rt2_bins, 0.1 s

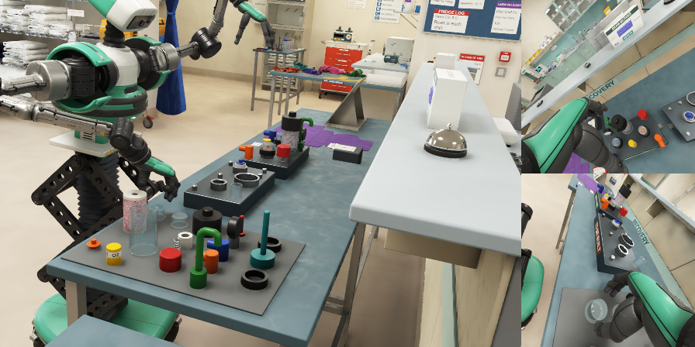R 322 -311 58, 1 0 -100, 61 79 0, 54, tips 15 13 124, 24 81 125, 6 81 125, -10 40 66, -21 39 60. L 426 252 447, 0 0 -100, -100 0 0, 96, tips 15 12 123, 21 -106 124, 4 -106 125, -13 -107 122, -28 -104 102. Base. Camera 818 -1459 575, -18 93 -33, 97 21 8

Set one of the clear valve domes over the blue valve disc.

0 128 128 124 128 128 128 113 128 128 128 128 128 128 128 128 128 128 128 128 128 128 128 128 128 128 128 128 128 0 128 128 128 128 128 128 128 128 128 128 128 128 128 128 128 128 128 128
